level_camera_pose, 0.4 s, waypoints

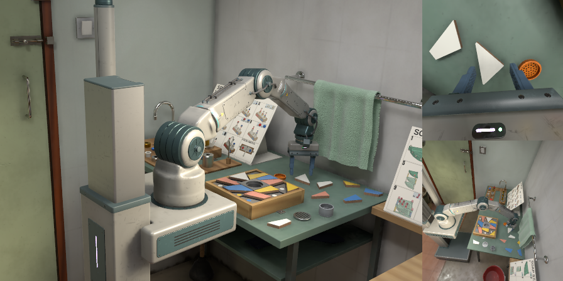R 372 680 1830, 0 100 0, -100 0 -1, 64. Base. Camera 717, 1 29 96, 100 -3 0
R593670707500600500400500499064 B500500500

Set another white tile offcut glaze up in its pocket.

R593674708500600500400500499064
